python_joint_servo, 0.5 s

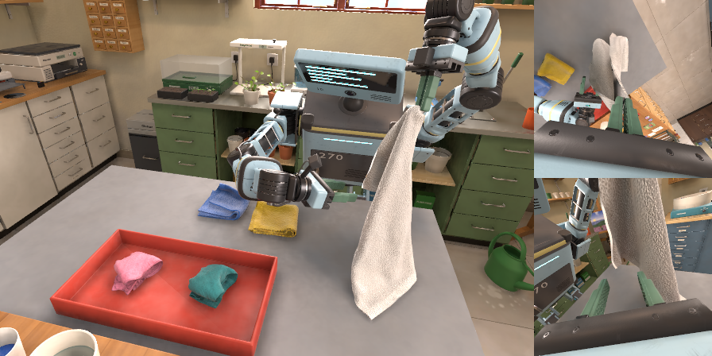R joints 116 16 -58 56 141 -92 -71, 568 -5 1024, -49 83 -25, 86 51 0, 50. L joints 169 17 -84 57 -73 110 -8, 549 130 1258, 36 -9 -93, 77 59 24, 4. Torso joints 286. Base. Camera 1313 -56 1476, -85 -18 -50, -22 98 2
right.servo_j([2.027, 0.275, -1.017, 0.970, 2.464, -1.604, -1.240])
right.gripper.move(0.050)
left.servo_j([2.955, 0.299, -1.458, 0.999, -1.280, 1.913, -0.148])
left.gripper.move(0.004)
torso.move(0.286)
base.move(0.000, 0.000, 0.000)

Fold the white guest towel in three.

right.servo_j([1.992, 0.291, -1.013, 1.122, 2.436, -1.478, -1.169])
right.gripper.move(0.047)
left.servo_j([2.956, 0.299, -1.458, 0.999, -1.280, 1.913, -0.149])
left.gripper.move(0.000)
